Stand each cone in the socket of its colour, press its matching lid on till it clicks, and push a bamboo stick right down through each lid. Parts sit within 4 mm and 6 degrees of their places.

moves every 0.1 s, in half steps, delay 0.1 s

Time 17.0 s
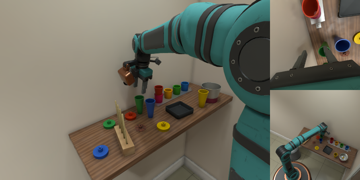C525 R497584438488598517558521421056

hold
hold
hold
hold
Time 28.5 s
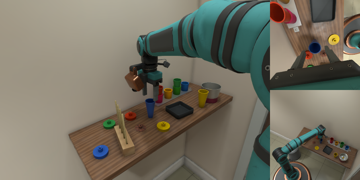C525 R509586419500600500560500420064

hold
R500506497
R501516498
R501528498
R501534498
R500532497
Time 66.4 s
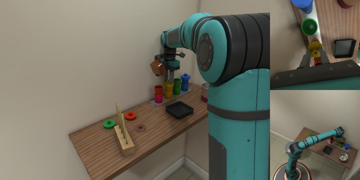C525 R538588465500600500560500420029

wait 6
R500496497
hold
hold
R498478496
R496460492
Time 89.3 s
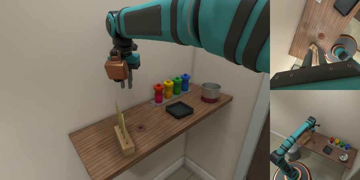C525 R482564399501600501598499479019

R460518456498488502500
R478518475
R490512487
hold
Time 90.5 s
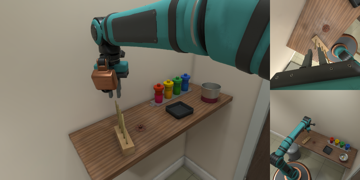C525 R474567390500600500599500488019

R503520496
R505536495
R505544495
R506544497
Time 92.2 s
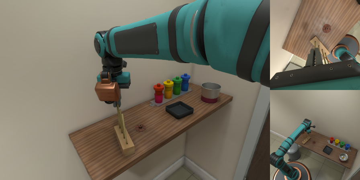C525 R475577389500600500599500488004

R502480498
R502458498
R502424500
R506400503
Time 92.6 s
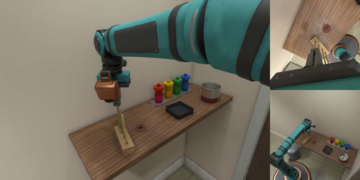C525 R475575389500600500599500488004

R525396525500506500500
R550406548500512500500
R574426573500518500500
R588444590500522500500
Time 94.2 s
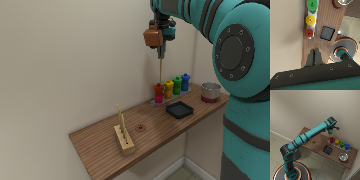C525 R526546443499600500584500446004

R602482602502526499500
R602482601500526497500
R601484601500526497500
R600488601502526499500
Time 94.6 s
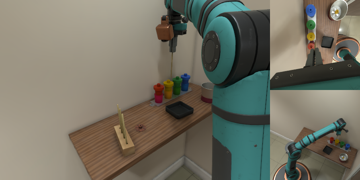C525 R545543463499600500575500433004

R599494601501524499500
R598500598501524499500
R582512585501520499500
R565520565501516498500
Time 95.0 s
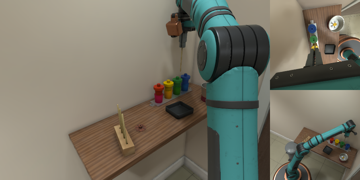C525 R560542478500600500566500425004

R539524537500510500500
R521520519
R508512506
hold
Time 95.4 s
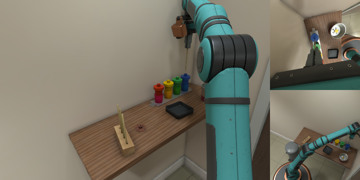C525 R568546487500600500560500420004

hold
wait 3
R498498496
hold
R498496493
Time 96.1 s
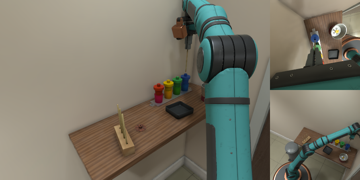C525 R569547487500600500560500420004

R499496494
hold
hold
R501504498501500498500
R501512498
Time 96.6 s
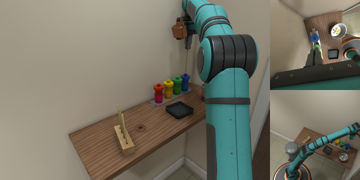C525 R569547487500600500560500420004

R501522498
R501532498
R500546497
R500560497
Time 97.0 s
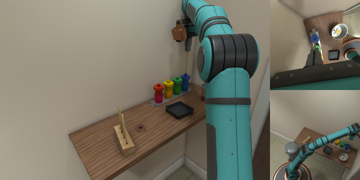C525 R569550487500600500560500420004

R500576497
R500590497
R500594497
R500590497
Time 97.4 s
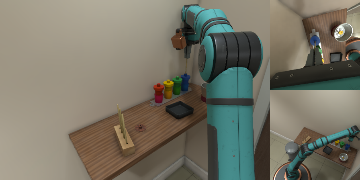C525 R569562487501600500560500420004

R500574497
R500558497
R500538497
R500526497
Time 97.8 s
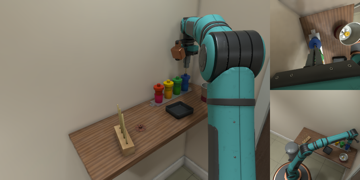C525 R569575487500600500560500420004

hold
R501518498500500500500
R501518498
hold
hold
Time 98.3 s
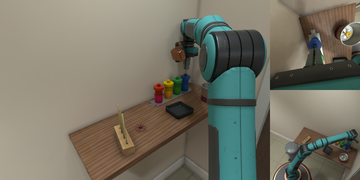C525 R569577487501600501560500420004

R500506497500500500512
R500498497
R500488497
R499478494
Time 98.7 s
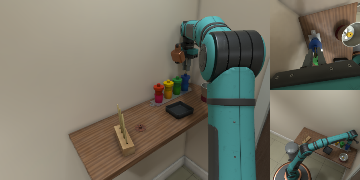C525 R569578487500600500560500420016

hold
hold
hold
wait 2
R500478497
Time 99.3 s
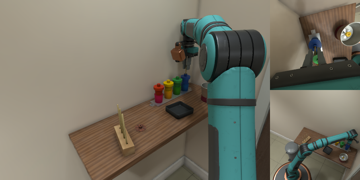C525 R569576487501600501560500420016

R498460496499500502500
R491436488
R482426477499496502503
R458434449500490500500
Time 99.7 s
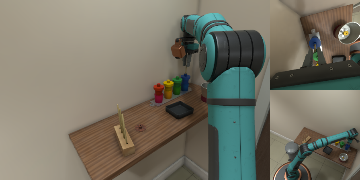C525 R568570486500600500560500420016

R435448424500484500500
R416468402500480500500
R410478393500478500500
R406488389500478500500
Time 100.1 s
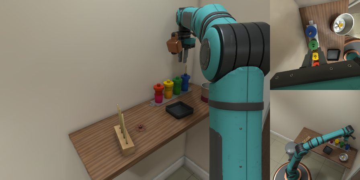C525 R558562475500600500567500425019

R405492388500476500500
R403494387500476500500
R404496387500476500500
R407496388498478501500
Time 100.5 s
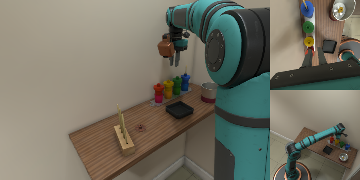C525 R540562454501600500577500437019

R406496388498478501500
R405496389498476501500
R404498387500476500500
R405498388501476502500
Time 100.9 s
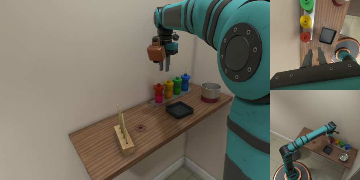C525 R526561438501600500584500446019

R405496387501478502500
R406496388498478501500
R404496388498478501500
R405498388498476501500
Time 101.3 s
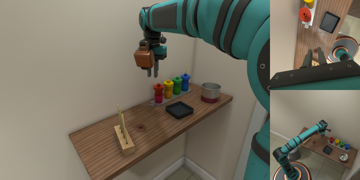C525 R508561418501600500591500459019

R403498388499476503500
R404498388499476503500
R405500388500476500500
R406506390500478500500
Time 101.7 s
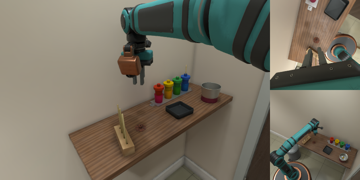C525 R494562402500600500595500470019

R410512393500478500500
R421518411499482502500
R439522430498484502500
R460522455
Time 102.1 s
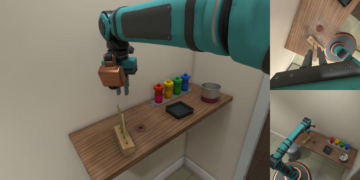C525 R480564385501600501598499482019

R477522474
hold
hold
R502500498
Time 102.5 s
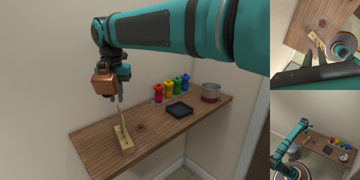C525 R476567381500600500599500485019

R502498498500498500500
hold
hold
hold
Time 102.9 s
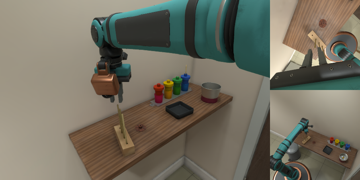C525 R476567381500600500599500486019

hold
R502498500
R504500501
hold
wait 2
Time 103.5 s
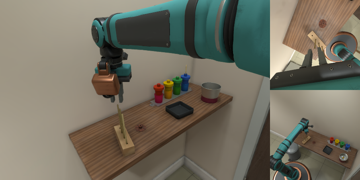C525 R476568381500600500599500486019

hold
R502506500
R502518500
R504534501
R504544499
R506542499
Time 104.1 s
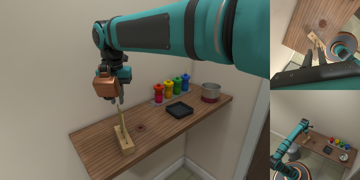C525 R477571382500600500599500486019

R506534497
R504520499
hold
hold
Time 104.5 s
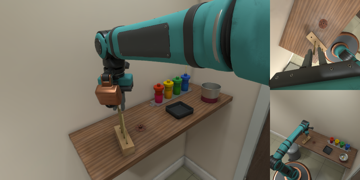C525 R477577382500600500599500485019

hold
R502498498500500500481
hold
hold
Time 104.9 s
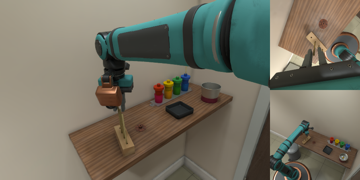C525 R477577382500600500599500485015

hold
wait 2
R500480498
R500460498
R502428500
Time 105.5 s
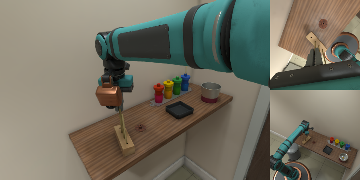C525 R477577382500600500599500485004

R507410505500502500500
R524408527500508500500
R544422552500514500500
R567440580500520500500
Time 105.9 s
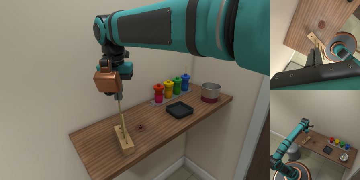C525 R478564383500600500599500484004

R581454597500524500500
R588462606500526500500
R590468607502526500500
R592472609501526498500
